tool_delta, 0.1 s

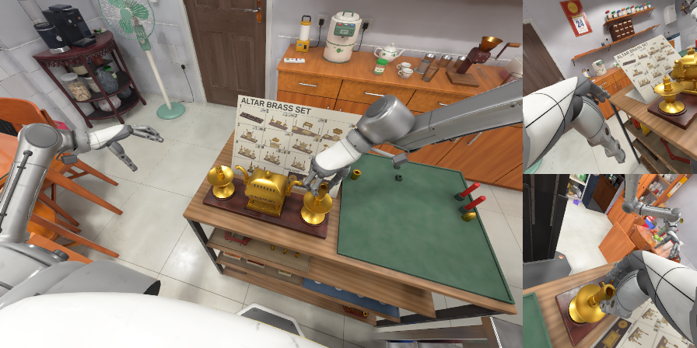R 173 475 336, -1 100 1, -96 0 -28, 32, tips 15 27 134, 26 74 136, 6 74 135, -11 43 71. L -373 476 474, 44 89 12, -55 37 -75, 104, tips 9 10 133, 25 -112 135, 6 -113 135, -11 -113 131. Base. Camera 653, 0 78 63, 100 0 0

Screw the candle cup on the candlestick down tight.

R501499501500501446501t500500500i500499500m500500500r500500500 L500500500 B500500500
